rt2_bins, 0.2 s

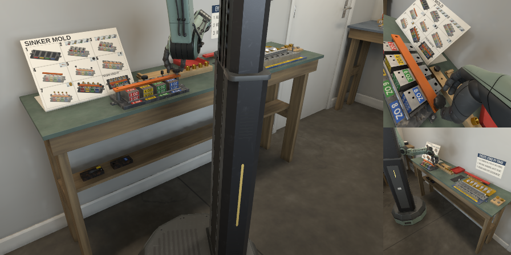R 55 -514 954, 2 -2 -100, 81 -58 3, 40, tips 12 27 148, 31 86 150, 8 86 150, -13 48 80. Base. Camera 126 900 1420, -9 -87 -49, -99 11 -1

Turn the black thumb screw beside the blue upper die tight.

0 129 135 128 127 128 129 153 130 126 128 128 128 128 128 128 128 128 128 128 128 128 128
